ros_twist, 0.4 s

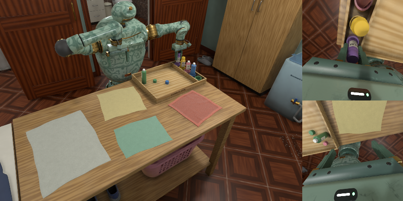R 382 -154 210, 0 0 -100, 0 -100 0, 110. L 356 353 91, 1 0 -100, 0 -100 0, 29. Base. Camera 1393 -556 795, -65 41 -64, 53 85 0

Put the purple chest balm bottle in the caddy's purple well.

right_twist: {linear: {x: 0.000, y: 0.000, z: 0.000}, angular: {x: 0.00, y: 0.00, z: 0.00}}
right_gripper: {position: 0.110}
left_twist: {linear: {x: 0.000, y: 0.001, z: -0.036}, angular: {x: 0.00, y: 0.00, z: 0.00}}
left_gripper: {position: 0.025}
cmd_vel: {linear: {x: 0.000, y: 0.000}, angular: {z: 0.000}}
